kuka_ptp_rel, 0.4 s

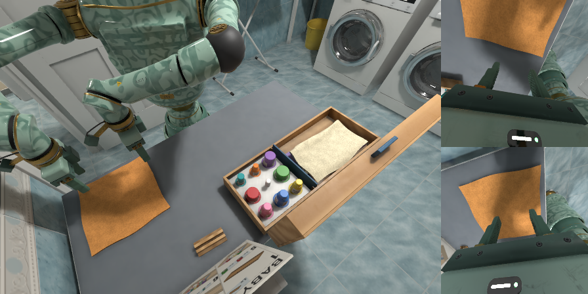R joints 108 29 -107 83 -109 93 -100, 564 -161 933, 1 1 -100, -82 -57 -1, 60. L joints 106 9 -102 92 124 -95 55, 464 -9 929, 1 1 -100, -81 -58 -1, 61. Torso joints 285. Base. Camera 817 286 1422, -58 -8 -81, -2 100 -8

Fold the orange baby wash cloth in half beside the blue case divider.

R: PTP_REL {A1 -0.80, A2 -0.44, A3 -0.17, A4 -1.68, A5 0.03, A6 -0.56, A7 -0.94}
L: PTP_REL {A1 -0.91, A2 -0.38, A3 -0.07, A4 -1.47, A5 -0.67, A6 0.17, A7 -1.01}
